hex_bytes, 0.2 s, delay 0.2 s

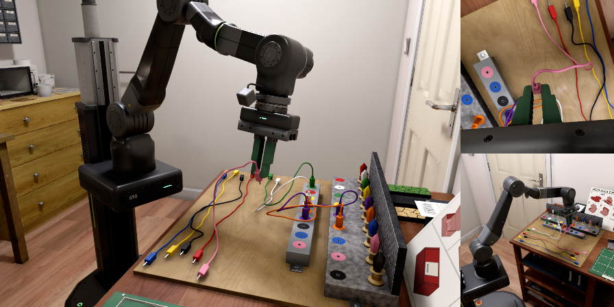R 61 245 669, -15 98 -9, -81 -7 58, 11. Camera 407, 0 30 95, 100 0 0

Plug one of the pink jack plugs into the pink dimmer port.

78F6028538169B789DFFF
